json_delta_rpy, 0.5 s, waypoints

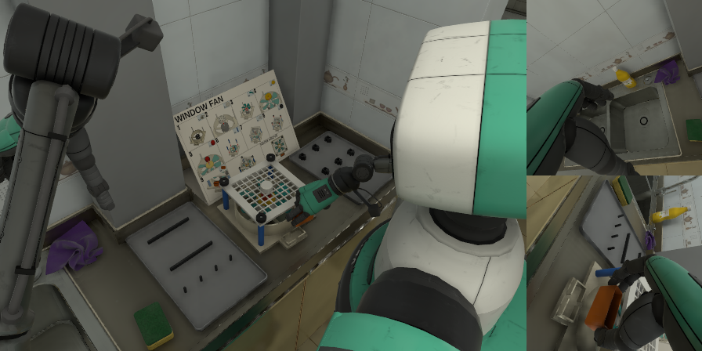R 312 -329 893, 40 -21 -89, 48 88 1, 56, tips 15 11 124, 24 82 126, 6 82 125, -10 43 56, -22 42 51. L 423 173 1387, 0 0 -100, -100 0 0, 96, tips 15 12 123, 21 -106 124, 4 -106 125, -13 -107 122, -28 -104 102. Base. Camera 59 356 1719, 35 -64 -69, -87 -49 1

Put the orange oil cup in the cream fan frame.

{"right": {"position": {"x": 11.9, "y": 13.2, "z": -44.4}, "rotation": {"roll": 0.0, "pitch": 0.0, "yaw": 5.5}, "grip": 0.43, "thumb": {"thumb_x": 1.1, "thumb_y": 9.3, "thumb_z": 0.1}, "index": {"index_x": -0.3, "index_y": -4.5, "index_z": -0.2}, "middle": {"middle_x": -0.1, "middle_y": -3.8, "middle_z": -0.3}, "ring": {"ring_x": -0.2, "ring_y": 0.3, "ring_z": -0.2}, "little": {"little_x": 0.4, "little_y": 0.0, "little_z": 0.0}}, "left": {"position": {"x": 0.5, "y": -0.2, "z": -0.2}}, "base": {"forward": 0.0, "left": -0.1, "turn_left": 0.0}}
